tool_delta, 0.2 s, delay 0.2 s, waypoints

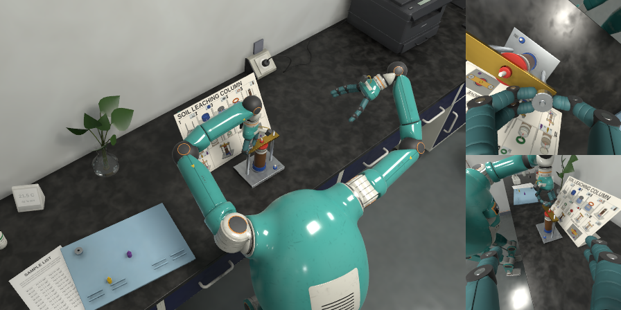R 458 1322 1393, -80 55 -25, -32 -4 95, 126, tips 0 -75 146, 12 74 147, -12 74 147. L 96 1463 1292, 0 100 1, -35 1 -94, 20, tips 0 20 129, 12 -17 130, -12 -18 130. Base. Camera 2467, 2 76 65, 100 -2 0

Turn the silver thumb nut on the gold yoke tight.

R500500500501500501500 L500500500499500532485t500495498i500505498m500505498 B499500500
